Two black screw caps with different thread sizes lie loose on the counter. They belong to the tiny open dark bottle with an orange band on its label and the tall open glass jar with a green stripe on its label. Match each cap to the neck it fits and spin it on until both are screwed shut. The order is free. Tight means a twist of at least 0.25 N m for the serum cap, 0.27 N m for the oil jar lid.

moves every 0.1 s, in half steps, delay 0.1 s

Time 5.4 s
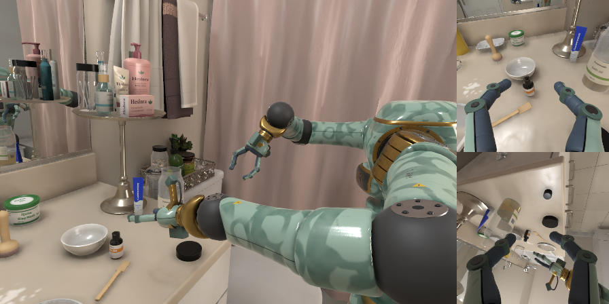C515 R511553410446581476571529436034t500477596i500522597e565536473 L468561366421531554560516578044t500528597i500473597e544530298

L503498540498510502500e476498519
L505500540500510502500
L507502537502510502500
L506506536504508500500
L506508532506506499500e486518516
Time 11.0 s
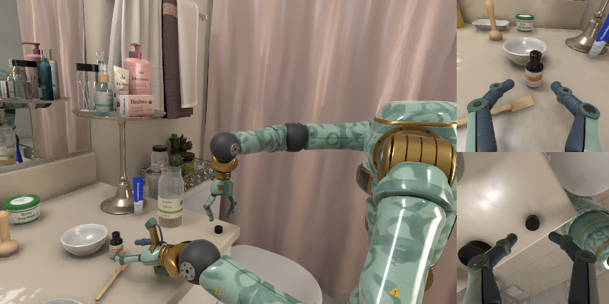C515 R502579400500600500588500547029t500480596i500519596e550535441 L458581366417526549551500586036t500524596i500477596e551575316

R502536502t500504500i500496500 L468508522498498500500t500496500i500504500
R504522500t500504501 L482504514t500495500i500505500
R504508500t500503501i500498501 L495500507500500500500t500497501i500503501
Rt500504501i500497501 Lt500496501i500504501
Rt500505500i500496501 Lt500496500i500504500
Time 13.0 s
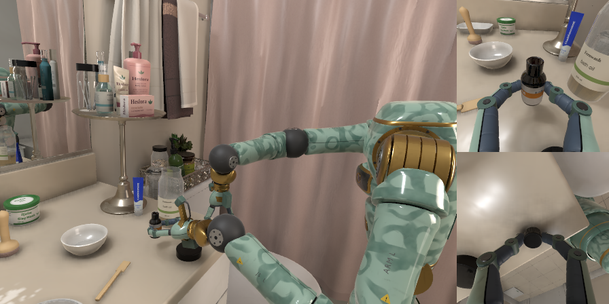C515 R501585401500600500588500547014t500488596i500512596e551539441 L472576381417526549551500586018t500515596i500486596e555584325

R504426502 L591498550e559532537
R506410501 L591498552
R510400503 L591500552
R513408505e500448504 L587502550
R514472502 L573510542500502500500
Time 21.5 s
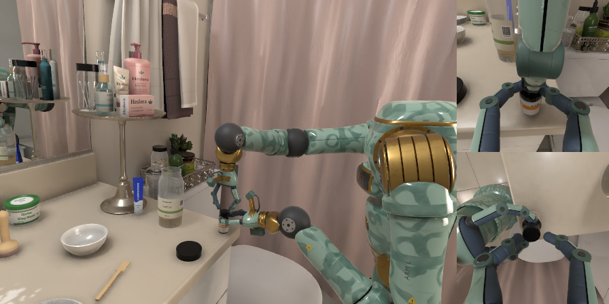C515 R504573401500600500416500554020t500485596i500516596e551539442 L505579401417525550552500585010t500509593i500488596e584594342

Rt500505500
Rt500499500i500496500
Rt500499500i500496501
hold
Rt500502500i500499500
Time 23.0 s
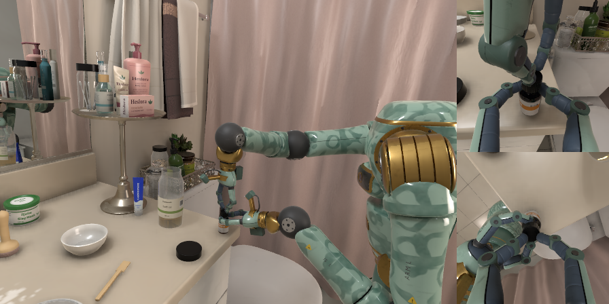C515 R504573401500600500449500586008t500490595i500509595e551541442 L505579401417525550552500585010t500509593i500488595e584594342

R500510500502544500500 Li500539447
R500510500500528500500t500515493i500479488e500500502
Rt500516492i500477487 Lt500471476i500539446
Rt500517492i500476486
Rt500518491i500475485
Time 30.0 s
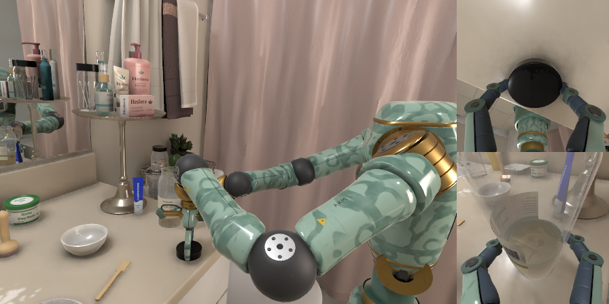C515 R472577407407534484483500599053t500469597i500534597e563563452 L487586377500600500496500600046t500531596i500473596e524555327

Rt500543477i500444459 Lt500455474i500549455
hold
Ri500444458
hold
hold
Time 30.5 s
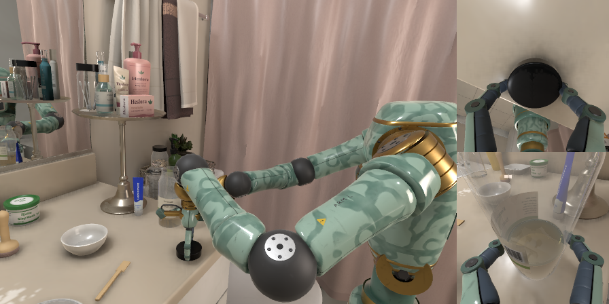C515 R472577407407534484483500599053t500470596i500534597e563563452 L487586377500600500496500600046t500530596i500473596e524555327

hold
R504476500 L502472500
R503454496 L499444494
R505440473500504500500e480472488 L483426480e485454494
R508438447500508500500e474474465 L467418464500502500500e482432486
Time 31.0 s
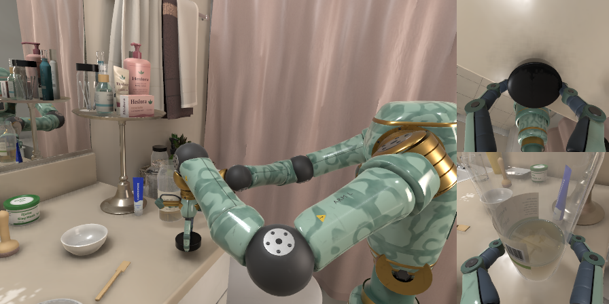C515 R472570405407534486485500599053t500471596i500535597e561560451 L485576375500600500497500600046t500530596i500473596e522550326

R511466424500508500500e477490440 L456416451e484426486
R510502418500508502500e485506427 L452416451500504502500e485430496
R508532435500508502500t500540479i500443458e496514434 L453410475500504502500e480432519
R507548459500506500500e504518451 L458404505500504500500e473432542
R506546483e509518471 L475412541500504500500e473434558
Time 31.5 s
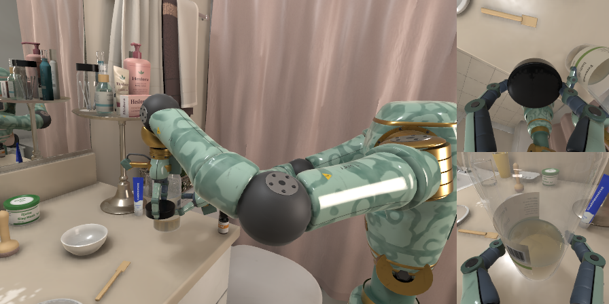C515 R473570388406534492491499600053t500472596i500535597e558560438 L473555366500600501499499600046t500530596i500473596e519534325

R505536495e508514485 L494430571498504502500e477440563
R506520499e503506492 L509456588498504502500e483450562
R504504502e500500496 L516480587e489462556
L515508557e494486533
L509528523502502500500
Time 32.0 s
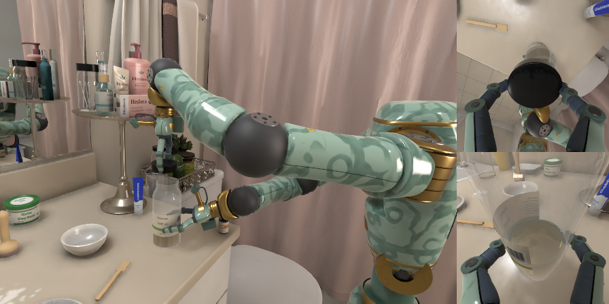C515 R474577387406534493492499600053t500472596i500536597e559563434 L472544386499600500502500600046t500530596i500473596e513519341

L505522505
L502506500500500500500
hold
L504498502
L504500502
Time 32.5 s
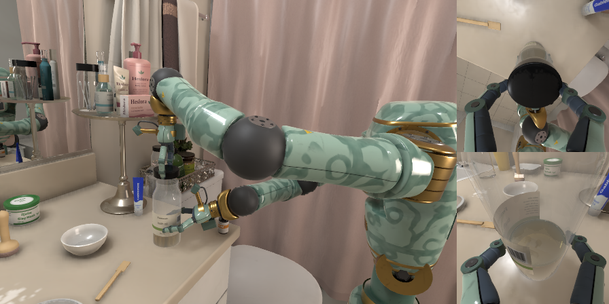C515 R474577387406534493492499600053t500472596i500536597e559563434 L472547387500600500503500600046t500530596i500473596e513521341

L506506501498502502500
L508514501498504502500
L506516501498506502500
L504514500500508502500
L502514500500508500500
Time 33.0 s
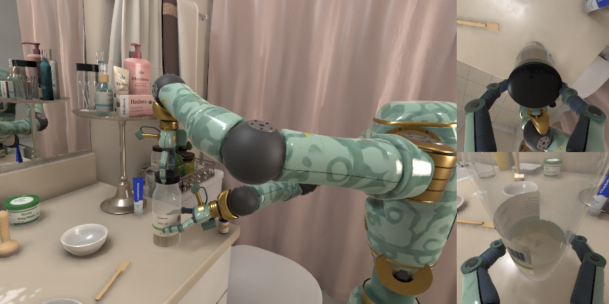C515 R474577387406534493492499600053t500472596i500536597e559563434 L473550387498600499507501600046t500530596i500473596e513522340

L502514502
L504508502500502500500
hold
hold
hold
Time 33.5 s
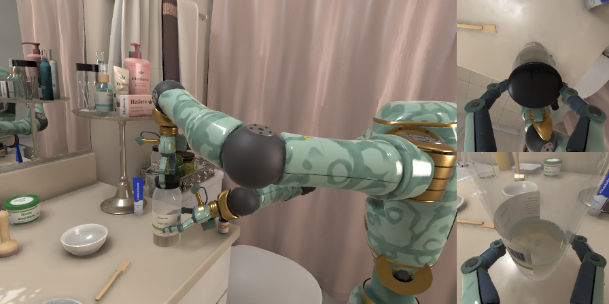C515 R474577387406534493492499600053t500472595i500536597e559563434 L473552387499600500510501600046t500531596i500474596e513523340

L502500500500528500500
L502500500500558500500
L502500502500582502500
L502498502500598502500
L502498502498604500500e500498504
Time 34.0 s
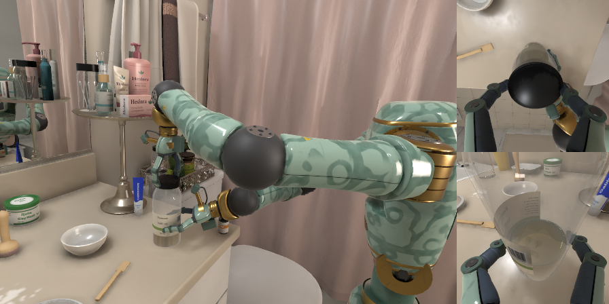C515 R474577387406534493492499600053t500473595i500536597e559563434 L472553387498600501562501578046t500531596i500474596e513524339

L502500502498606500500
L504498502500608500500
L504498502500608500500
L502500502500606502500e498496504
L504500502500606502500
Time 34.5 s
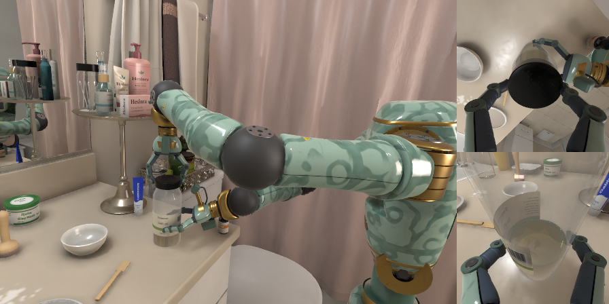C515 R474577387406534493492499600053t500473595i500536597e559563434 L472553387499600501600501490046t500531596i500474596e513523340

L504498502500608500500
L504500502500608500500
L504500502500606500500
L504498502500606500500e499494506
L504498502500608502500
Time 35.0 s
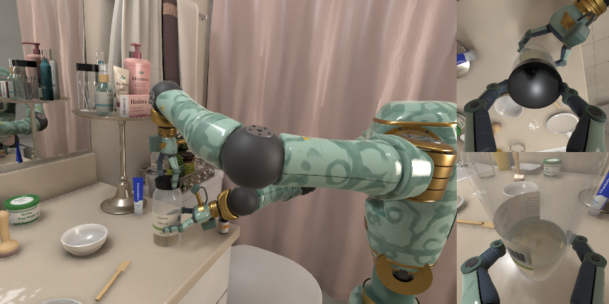C515 R474577387406534493492499600053t500473595i500537597e559564434 L473553388501600502545501411046t500531596i500474596e513523340

L504498502500608502500
L504498500500608500500
L506498501500606500500
L506498501500606500500
L506498499500608500500e499498506
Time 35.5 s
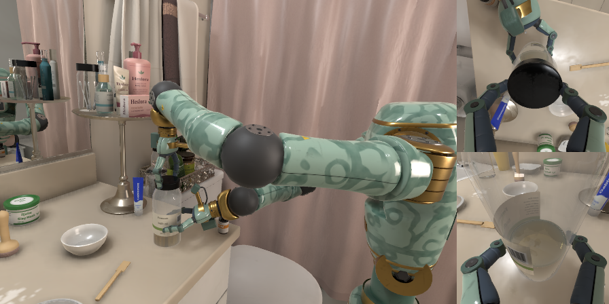C515 R474577387406534493492499600053t500473595i500537597e559564434 L473553388502600501458501409046t500531596i500474596e513523341

L504498500500608502500
L504498500500604502500
L506498499500594500500
L504498500500580500500
L504498500500564500500e498494504
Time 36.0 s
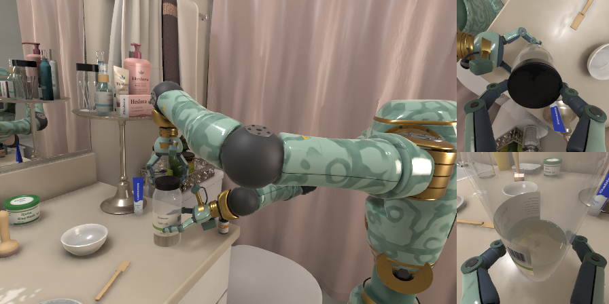C515 R474577387406534493492499600053t500473595i500536597e559563434 L473553387501600499401501486046t500531596i500474596e513524341

Rt500538481i500442458 L504498500500552500500
L504498500500542502500
L502498500500532502500
L504498500500518500500
hold
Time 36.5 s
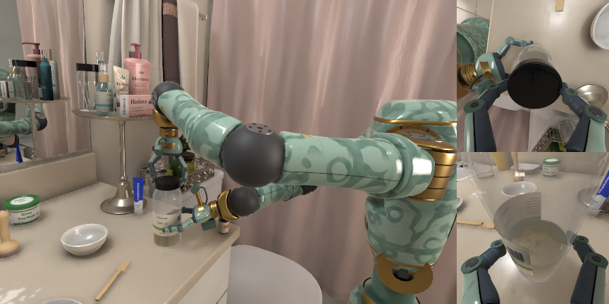C515 R474577387406534494493499600053t500473595i500537596e559563434 L473553387501600499402501519047t500531596i500473596e513523340

hold
Rt500531488i500446473 L502498500500494500500t500462484i500546469
Rt500511498i500470496 L502500502500486500500t500486498i500525493
Rt500499500i500501500 L504500502500490500500t500501500i500499500
R506496501t500497500i500504500 L504494500t500504500i500497500
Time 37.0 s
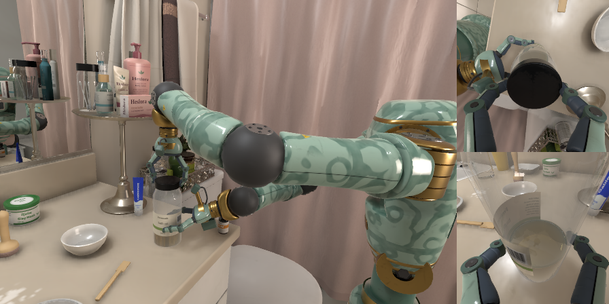C515 R474577387406534494493499600054t500472595i500537596e559563434 L473553387501600499401501512047t500531596i500473596e513523341

R524490501t500496500i500506500 L503472496500502504500t500505500i500495500
R545482505t500484500i500513500 L503448490503504512500t500501500i500498500
R560472511500500496500t500483500i500510500 L504442469509500527500t500506500i500492500
R566464514499500492500t500491500i500501500e507504541 L504448451513498541500t500514501i500482501
R561454519502500482500t500492500i500500501e497490541 L503460445515498544500t500514501
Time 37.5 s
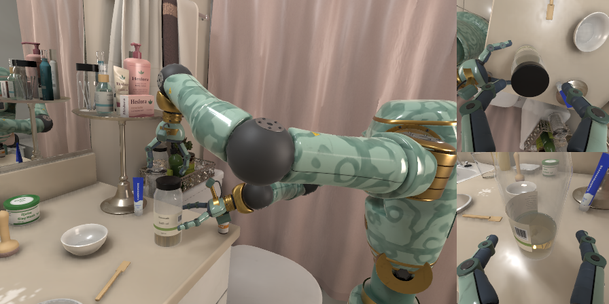C515 R483573388407536493492500600083t500455596i500550596e562566439 L473543382487599503402486512061t500537596i500466596e515520335

R554446528503500471500e490476533 L502470453513500541500e534500431
R546446531502500469500i500502500e489470525 L501482476507500523500
R538452528503500473500t500499500e488472518 L503492494
R520472518502500484500e491482509
R509490505 L502500502500500500500
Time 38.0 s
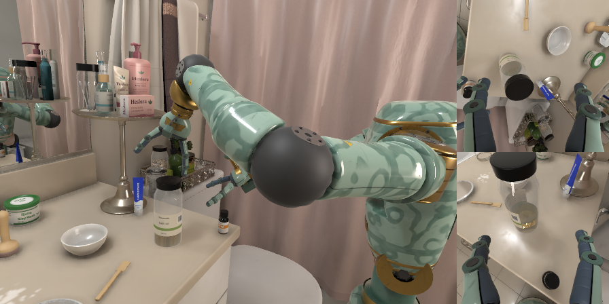C515 R496561395418557494492499600083t500450596i500549597e560560448 L472538375464593511407463509083t500550597i500451597e521520321

R504496500
L504498500
hold
hold
R500498502
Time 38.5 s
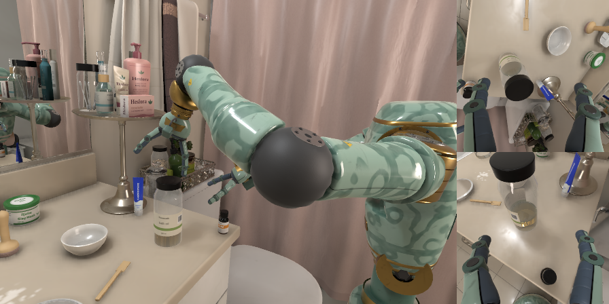C515 R496560395419558494492499600083t500450596i500549597e560560448 L472538374464593511407463509083t500550597i500451597e521520321

L504498502
R502498502
hold
hold
hold
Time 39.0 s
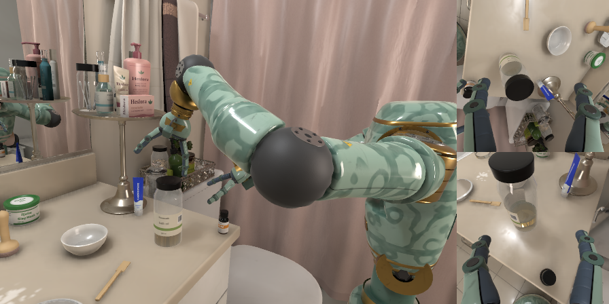C515 R496560395419558494492499600083t500450596i500549597e560560448 L473538375464593511407463509083t500550597i500451597e521520321

hold
hold
hold
hold
hold
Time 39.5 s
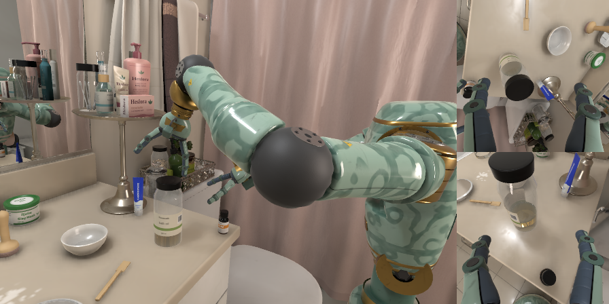C515 R496560395419558494492499600083t500450596i500549597e560560448 L473538375464593511407463509083t500550597i500451597e521520321

hold
hold
hold
hold
hold
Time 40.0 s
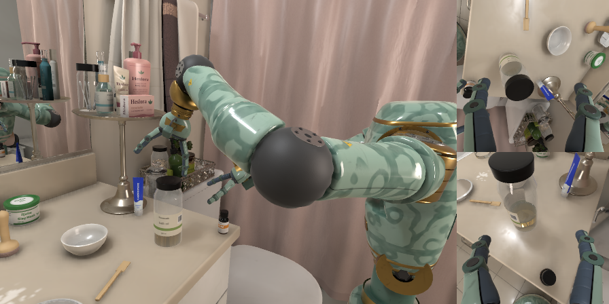C515 R496560395418558494492499600083t500450596i500549597e560560448 L473538375464593511407463509083t500550597i500451597e521520321

hold
hold
hold
hold
hold
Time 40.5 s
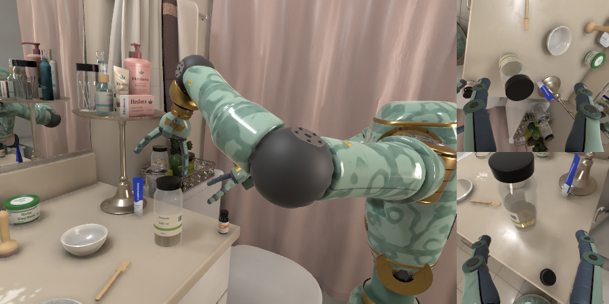C515 R496560395418558494492499600083t500450596i500549597e560560448 L473538375464593511407463509083t500550597i500451597e521520321

done
